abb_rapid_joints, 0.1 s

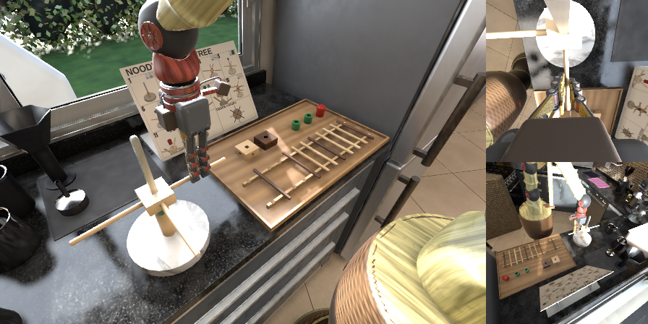R joints -30 7 24 98 0 51 -64, 492 262 168, 0 0 -100, 100 7 0, 9. Torso joints 254. Camera 115 404 536, 61 -43 -67, -58 -81 -1
MoveAbsJ [-29.7,7.0,24.4,97.7,-0.3,50.7,-64.1], vmax, fine, tool0;
g_MoveTo 8.5;
Set_torso [254.0];

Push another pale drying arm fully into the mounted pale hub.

MoveAbsJ [-30.2,7.3,24.3,97.4,-0.2,50.9,-63.6], vmax, fine, tool0;
g_MoveTo 0.0;
